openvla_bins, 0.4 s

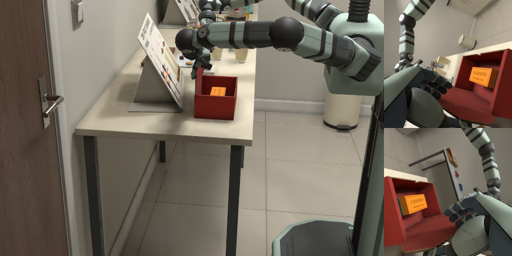R 57 -292 1933, -24 97 6, 29 13 -95, 57, tips 12 5 105, 18 75 105, 3 74 105, -11 74 102. L 23 -185 1695, -14 67 73, -52 58 -63, 54, tips 12 -7 104, 18 -74 106, 4 -75 105, -10 -75 102. Base. Camera 702, 1 -91 -41

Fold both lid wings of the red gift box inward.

137 128 124 114 170 125 82 128 141 126 128 119 127 128 120 127 128 126 128 138 126 129 135 101 91 68 128 118 126 128 136 127 128 136 127 128 134 128 128 128 128
